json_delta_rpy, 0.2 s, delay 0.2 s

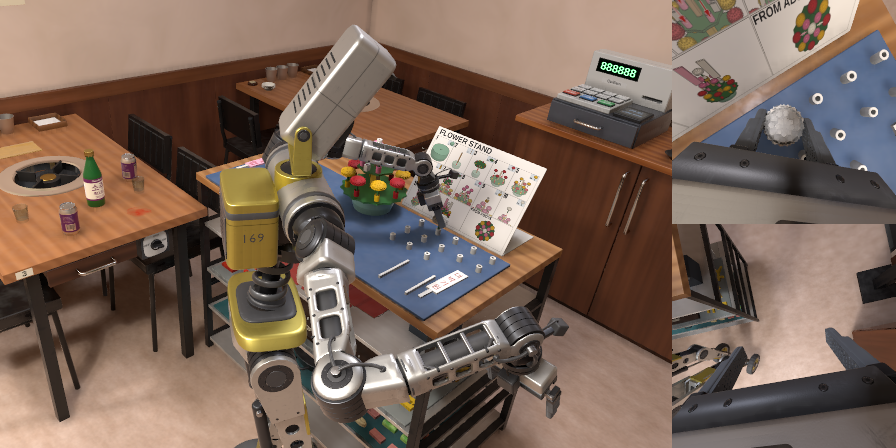R 363 -487 218, 37 21 -91, 49 -87 0, 110. L 594 366 65, 41 -11 -90, -28 -96 -1, 49. Base. Camera -209 -1141 1000, 25 83 -51, 97 -25 7

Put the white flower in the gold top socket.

{"left": {"position": {"x": 0.0, "y": 0.0, "z": 7.9}, "grip": 0.35}}
